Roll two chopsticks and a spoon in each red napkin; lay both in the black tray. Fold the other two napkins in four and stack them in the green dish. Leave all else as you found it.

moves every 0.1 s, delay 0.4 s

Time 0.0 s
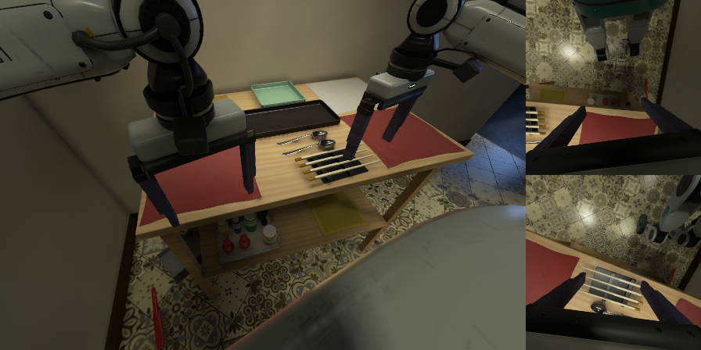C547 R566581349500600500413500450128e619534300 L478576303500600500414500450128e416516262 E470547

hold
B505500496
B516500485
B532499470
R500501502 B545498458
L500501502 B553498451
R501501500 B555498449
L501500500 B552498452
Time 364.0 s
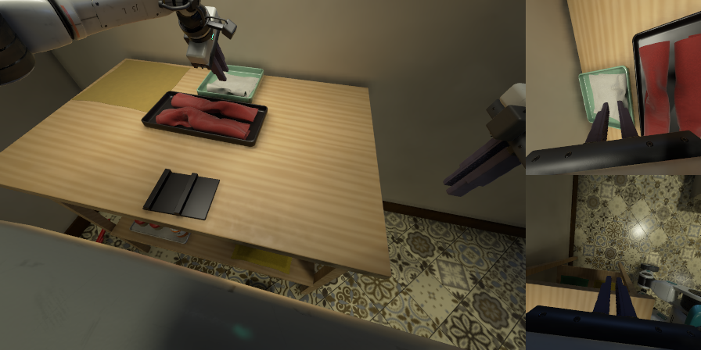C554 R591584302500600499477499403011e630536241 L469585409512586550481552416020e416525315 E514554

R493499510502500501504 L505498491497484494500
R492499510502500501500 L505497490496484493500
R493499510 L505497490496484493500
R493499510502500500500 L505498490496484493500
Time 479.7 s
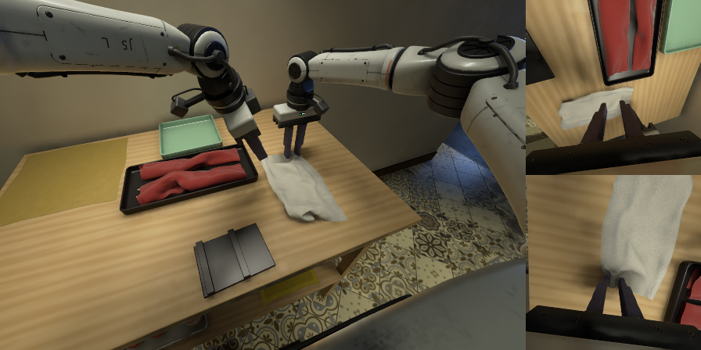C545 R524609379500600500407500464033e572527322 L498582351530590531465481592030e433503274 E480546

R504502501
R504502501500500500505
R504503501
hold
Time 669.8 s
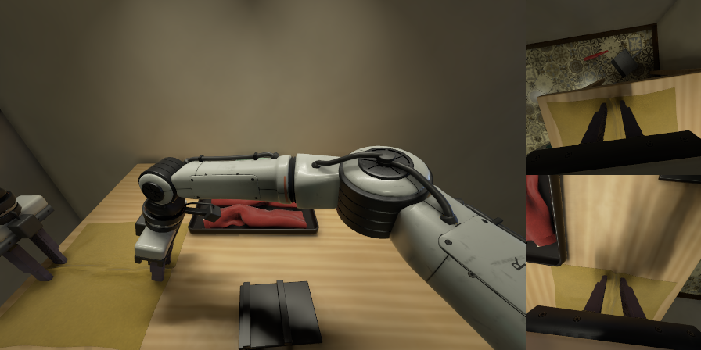C534 R441613316470595500501500400030e533537296 L378613316500600500498500600030e365542242 E500534

R500504501500500499492 L500505500499500499493
hold
L499504500
L499504500500500500500
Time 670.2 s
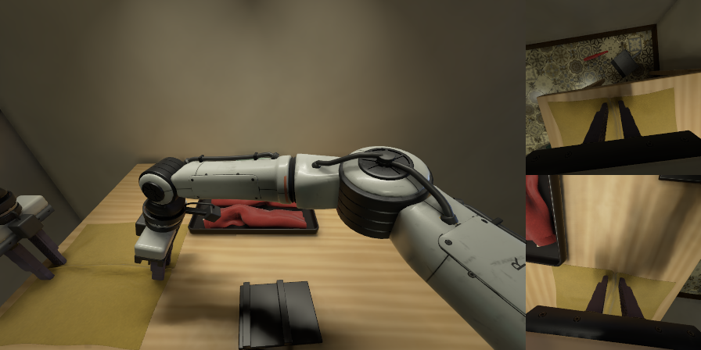C534 R441613316470595500501500400025e533538296 L378613316500600501498499600025e365542242 E500534

R500505500500500500494 L500504500500500500493
hold
R501504500 L500505500
hold
R500505500500500499495 L500505500500500500495
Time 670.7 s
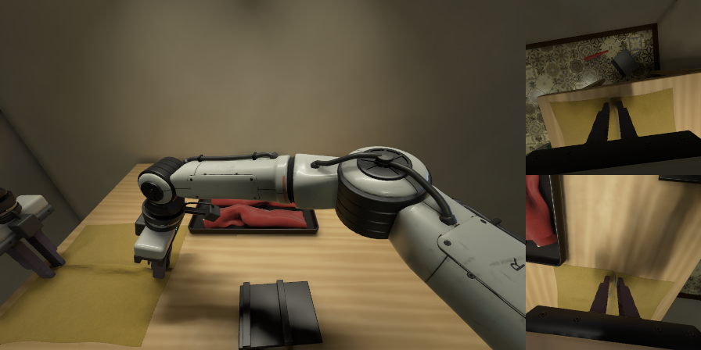C534 R441613316470596500501500400012e533538296 L378613316500600500498500600012e365542242 E500534

hold
L499505500499500499503
hold
L499505500500500500495
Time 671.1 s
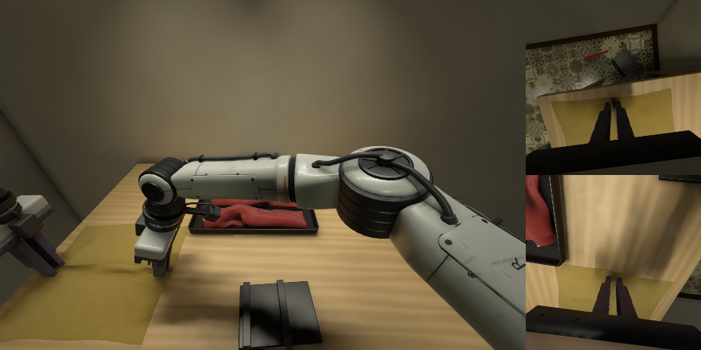C534 R441613316470595500501501400012e533538296 L378613316500600500498500600012e365542243 E500534

hold
hold
hold
hold
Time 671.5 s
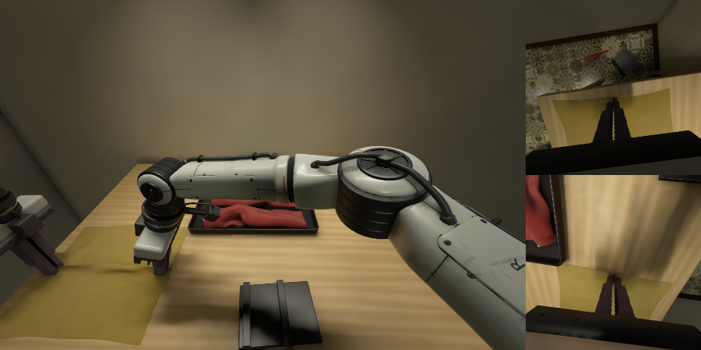C534 R441613316471596500501501400006e532537296 L378613316500600500498500600005e365542243 E500534

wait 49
R500502500
hold
R500503500499500500495
hold
hold
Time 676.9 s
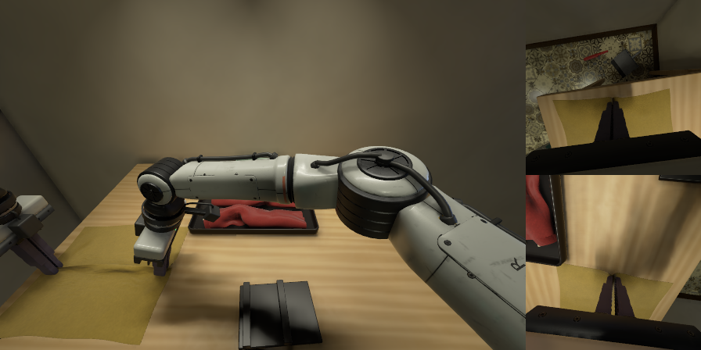C534 R441613316471596500501501400006e532537296 L378613316500600501498499600002e365542242 E500534

hold
hold
hold
hold
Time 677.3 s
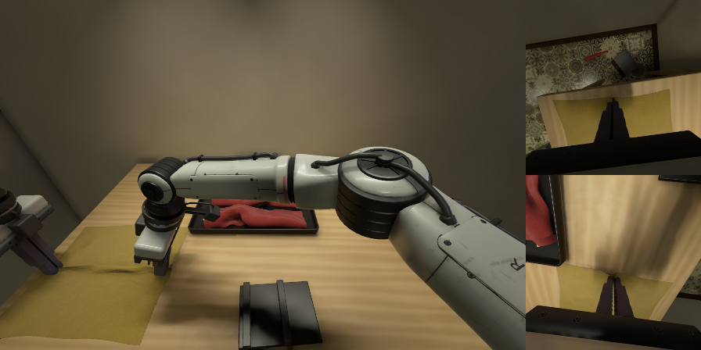C534 R441613316470596500501500400005e533538296 L378613316500600501498499600002e365542242 E500534

R501500501 L500502500
R501496500 L500498500
R501490500 L500492499
R501485500 L500485499
R500482500 L500482499
R500482499500499500500 L500482500499500500500
R501482499 L500482499
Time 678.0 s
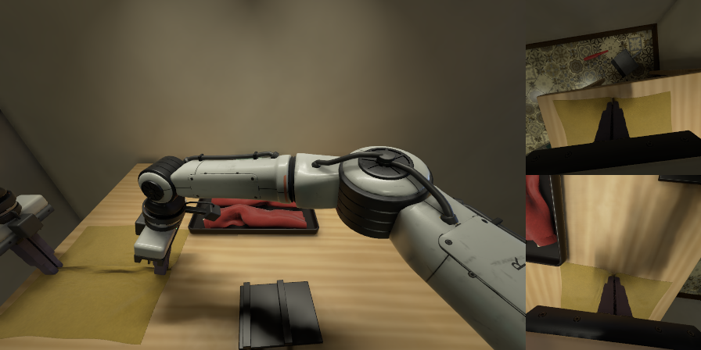C534 R442612315471596499502500400002e533536296 L378613316500600500498500600002e365542242 E500534

R501482499 L501482499
R501482499 L501482499
R501482499e501486498 L500483499
R502482499e502486498 L501482499
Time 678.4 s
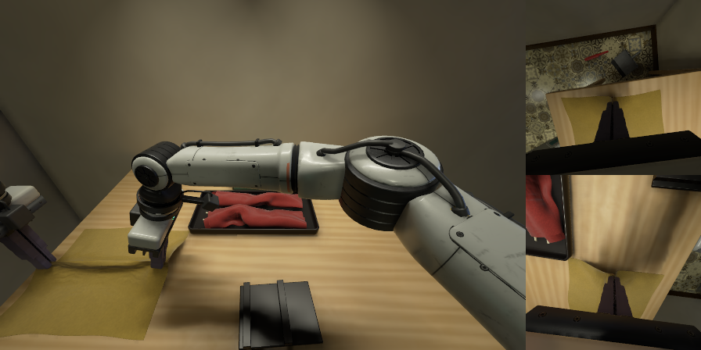C534 R442604315470596499502500400002e534533296 L378605316500600500498500600002e365541242 E500534

R503482498 L502482498
R504483497 L503483498
R504483497 L504483498
R505483497 L505483497
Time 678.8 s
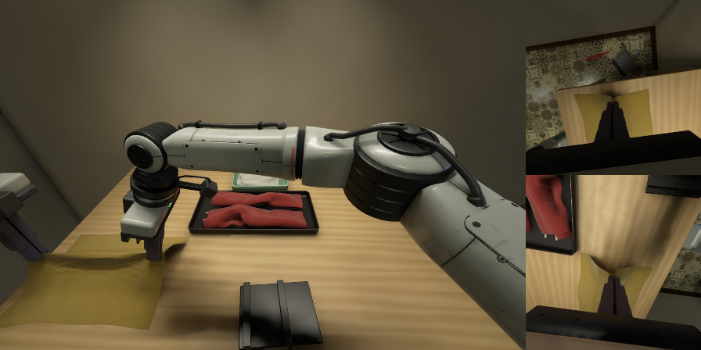C534 R442596315470596499502500400002e535528295 L379597315500600500498500600002e365540242 E500534

R505483497 L505483496
R505482496 L505483496
R505483496 L504483497
R506484497 L505484496
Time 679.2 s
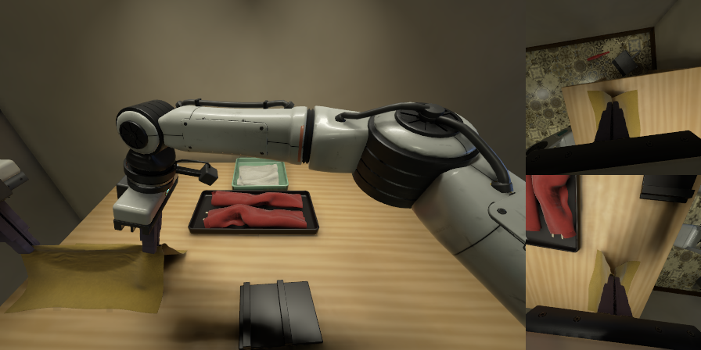C534 R443589314470596499502500400002e536525295 L380590315500600500498500600002e365539243 E500534

R506485496 L506485496
R508487494 L508487495
R510489493 L509489493
R512492492e514490500 L511492492
